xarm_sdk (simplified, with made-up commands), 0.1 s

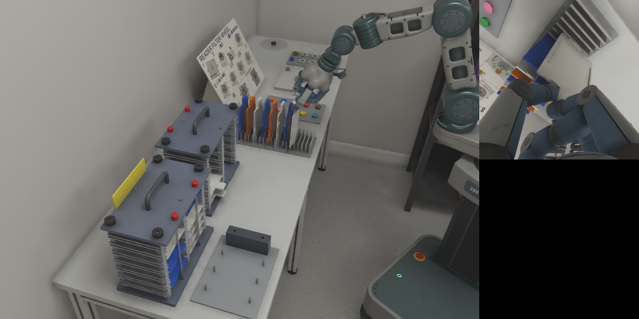R 334 -579 191, 23 -38 -90, 87 49 1, 22, tips 0 -14 157, -9 0 141, 0 27 157, 23 0 99. Base. Camera 1333 257 951, -52 -59 -62, -75 66 1
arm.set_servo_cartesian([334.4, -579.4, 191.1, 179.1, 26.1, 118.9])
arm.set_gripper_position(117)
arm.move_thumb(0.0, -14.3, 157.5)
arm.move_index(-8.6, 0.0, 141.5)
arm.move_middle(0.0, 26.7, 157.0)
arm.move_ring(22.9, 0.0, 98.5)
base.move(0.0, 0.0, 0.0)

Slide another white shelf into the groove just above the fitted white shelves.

arm.set_servo_cartesian([352.5, -566.7, 205.0, 175.8, 26.6, 109.9])
arm.set_gripper_position(36)
arm.move_thumb(0.0, 4.5, 146.5)
arm.move_index(-2.7, 0.0, 146.9)
arm.move_middle(0.0, 4.1, 146.5)
arm.move_ring(23.2, 0.0, 98.3)
